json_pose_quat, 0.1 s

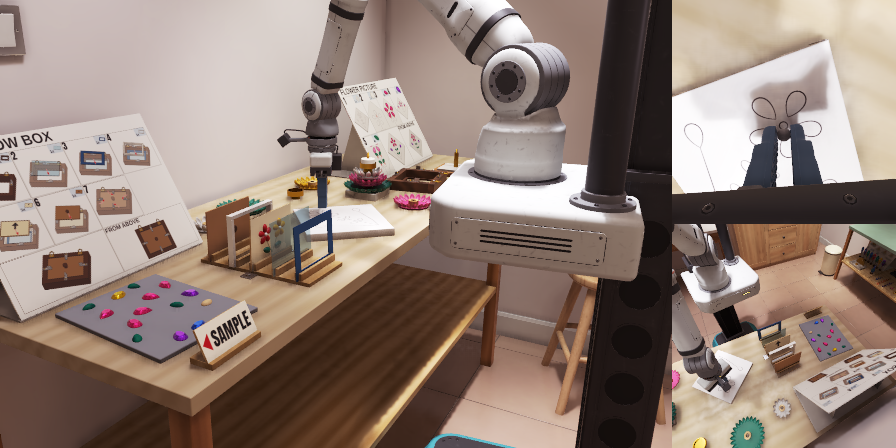R 506 -185 809, 0 0 -100, 34 -94 0, 11. Base. Camera -43 1089 1200, 36 -88 -31, -93 -37 0
{"arm": {"position": [0.506, -0.185, 0.809], "rotation": [0.002, -0.985, -0.171, 0.002], "gripper": 0.011}, "base": [0.000, 0.000, 0.000]}

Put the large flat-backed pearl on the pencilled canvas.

{"arm": {"position": [0.507, -0.185, 0.794], "gripper": 0.010}}
